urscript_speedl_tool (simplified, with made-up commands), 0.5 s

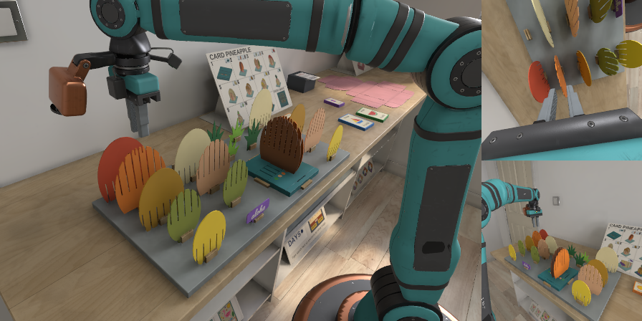R -195 290 564, 0 100 0, 71 0 -71, 20. Camera 520, 3 53 84, 100 -6 0

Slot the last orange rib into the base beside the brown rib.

speedl(in_tool([-0.003, -0.002, 0.018, 0.01, -0.01, -0.05]), a=5)
rq_move(209)
